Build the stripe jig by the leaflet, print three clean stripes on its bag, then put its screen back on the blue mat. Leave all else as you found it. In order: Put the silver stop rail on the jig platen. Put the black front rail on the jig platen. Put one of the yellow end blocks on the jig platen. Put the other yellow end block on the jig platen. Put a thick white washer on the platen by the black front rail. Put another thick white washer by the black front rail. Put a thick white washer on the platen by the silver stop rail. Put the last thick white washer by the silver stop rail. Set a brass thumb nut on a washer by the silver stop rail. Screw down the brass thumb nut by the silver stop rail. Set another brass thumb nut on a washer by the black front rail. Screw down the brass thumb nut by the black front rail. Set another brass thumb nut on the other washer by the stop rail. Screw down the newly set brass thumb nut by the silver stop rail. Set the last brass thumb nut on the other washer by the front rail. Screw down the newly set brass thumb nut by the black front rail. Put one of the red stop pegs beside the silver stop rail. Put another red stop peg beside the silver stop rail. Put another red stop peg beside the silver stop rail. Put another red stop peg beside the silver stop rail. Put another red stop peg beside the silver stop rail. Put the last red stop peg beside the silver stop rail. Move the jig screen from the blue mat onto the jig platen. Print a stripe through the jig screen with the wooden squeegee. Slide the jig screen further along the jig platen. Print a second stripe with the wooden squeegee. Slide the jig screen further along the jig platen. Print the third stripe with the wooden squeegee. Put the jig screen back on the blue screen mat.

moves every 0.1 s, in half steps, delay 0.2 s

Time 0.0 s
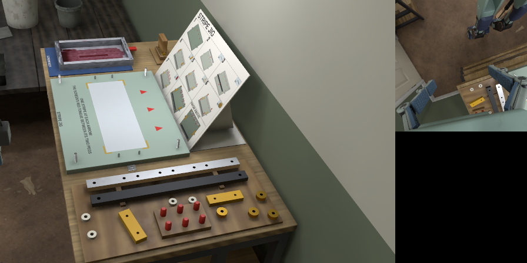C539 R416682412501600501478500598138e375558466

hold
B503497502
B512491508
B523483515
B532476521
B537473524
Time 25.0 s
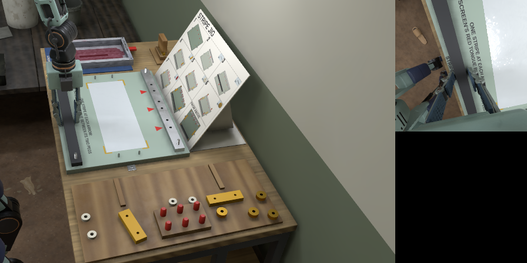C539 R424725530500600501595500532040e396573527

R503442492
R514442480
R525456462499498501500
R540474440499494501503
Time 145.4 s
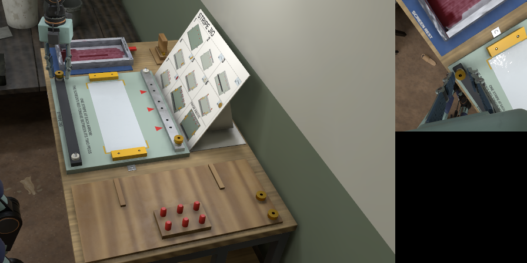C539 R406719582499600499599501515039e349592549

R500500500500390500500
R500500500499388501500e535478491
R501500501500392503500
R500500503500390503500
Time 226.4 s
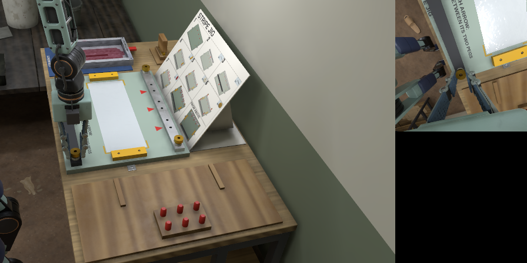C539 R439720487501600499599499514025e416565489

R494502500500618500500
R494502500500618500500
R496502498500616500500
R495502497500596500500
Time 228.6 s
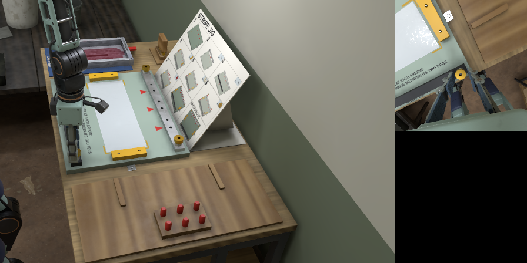C539 R439720487499600500516500401039e413567502

R500500500501392501500
R501498501500392500500
R500498500500392500500
R500500500501390501500
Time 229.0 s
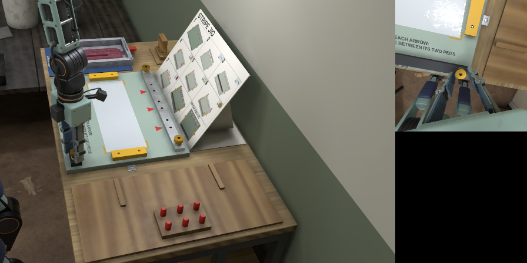C539 R439720487499600499578500437039e415566495

R500502500501392501500
R501500501500392500500
R500500503500390500500
R499500501501392501500
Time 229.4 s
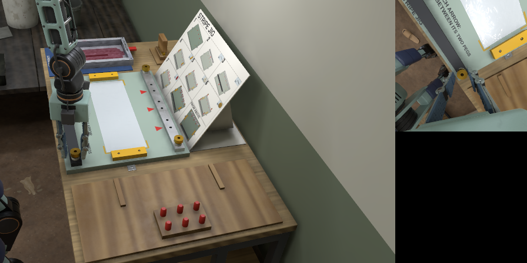C539 R439720487500600499599500514039e416565489

R500500500501390501500
R500500500500388500500
R500500500500390500500
R500500500500390500500
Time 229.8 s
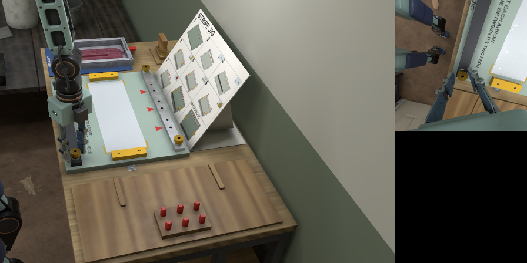C539 R439720487500600500556500583039e417565484

R501500501500394500500
R499500501501392501500
R500500500501392501500
R500500500500392500500
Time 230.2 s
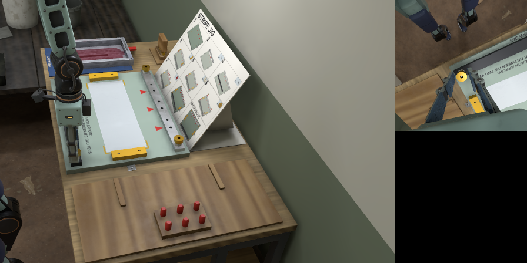C539 R439720487501600500476500597039e417565479

R500500500500394500500
R499500501500390500500e506506459
R500500500501392499500
R500500500501394499500
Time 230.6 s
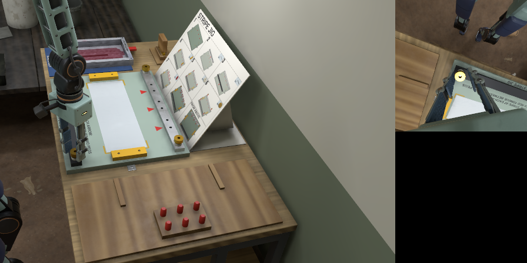C539 R438720487500600500412500548039e418566472

R500500500500390500500
R500500500500392500500
R500500500500392500500
R500500500501390499500
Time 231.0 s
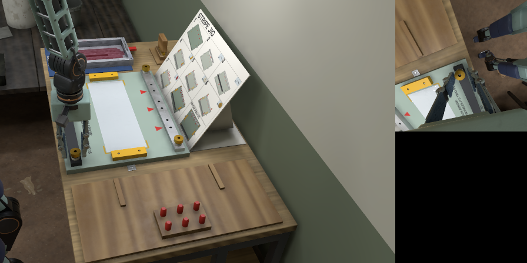C539 R438720487499600500405500468039e420567463

R500500500501390499500
R501500501499400499500
R501500501499418499500
R500500500500444500500
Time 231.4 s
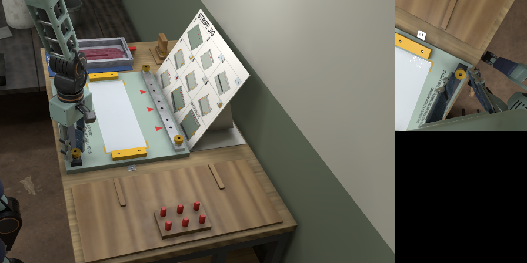C539 R438720487499600500460500408039e421570454

R499500499500472500500
R500500500500492500461
hold
hold
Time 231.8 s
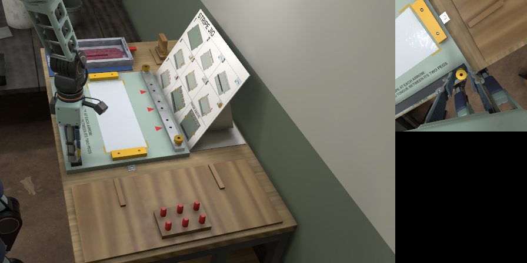C539 R439720487500600499503499400039e421572451

hold
hold
hold
hold
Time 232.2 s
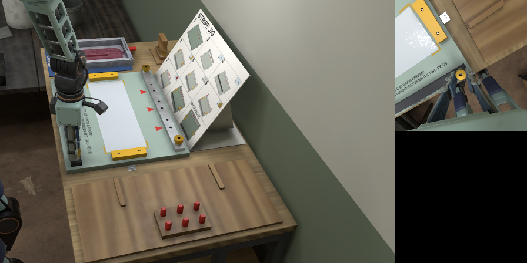C539 R439720486499600499504499400026e421572451

hold
R500500503500528500500
R500500503501558501500e498494510
R499500501501586501500
R499500501500606500500
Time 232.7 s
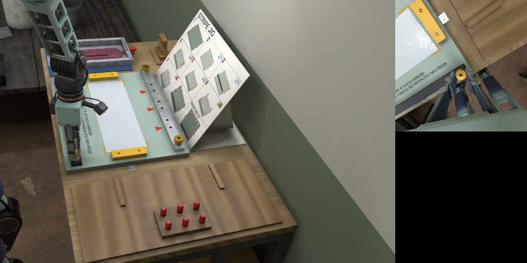C539 R439720486499600499496499400025e421571451

R499500501500612500500
R497500500500616500500
R496500498501616501500
R496500498501616501500
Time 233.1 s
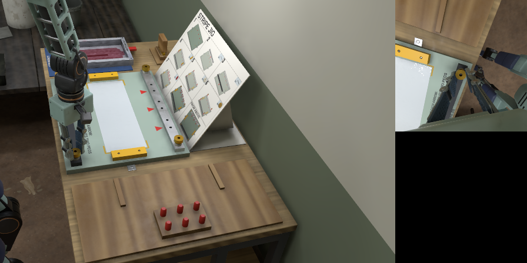C539 R439720487499600500430500429025e421569459

R495502497500618500500
R495502497499616501500
R493502495500616503500
R492502497500616503500
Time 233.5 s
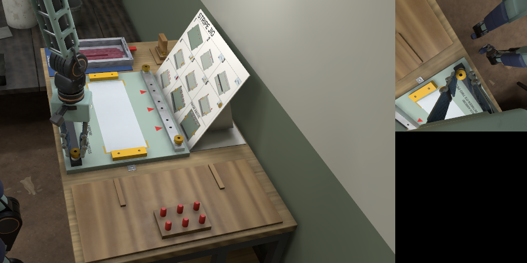C539 R439720487500600501400500508025e419566468

R490502495500614503500
R490502495500618503500
R489502497500618503500
R489502497500614503500
